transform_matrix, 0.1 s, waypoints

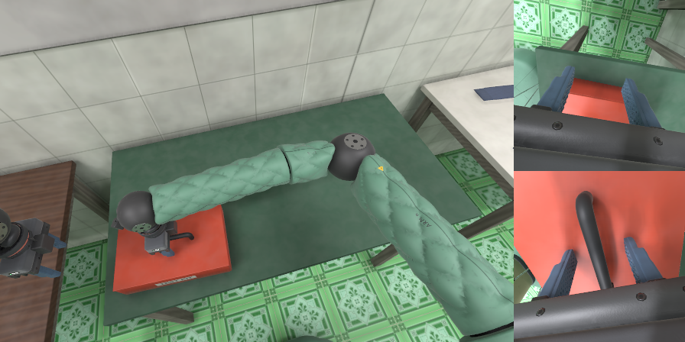R 597 335 88, 1 0 -100, 100 -5 1, 60. L 592 584 171, 0 0 -100, 100 -5 0, 60. Base. Camera 305 137 801, 53 -12 -84, -26 -97 -3
right matrix: 0.053 0.999 0.005 0.597 0.999 -0.053 -0.002 0.335 -0.001 0.006 -1.000 0.088; gripper: 0.060
left matrix: 0.052 0.999 -0.001 0.592 0.999 -0.052 0.002 0.584 0.002 -0.001 -1.000 0.171; gripper: 0.060
base: 0.000 0.000 0.000

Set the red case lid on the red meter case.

right matrix: 0.054 0.999 0.008 0.598 0.999 -0.054 0.000 0.335 0.000 0.008 -1.000 0.127
left matrix: 0.053 0.999 -0.001 0.592 0.999 -0.053 -0.003 0.583 -0.003 0.000 -1.000 0.172
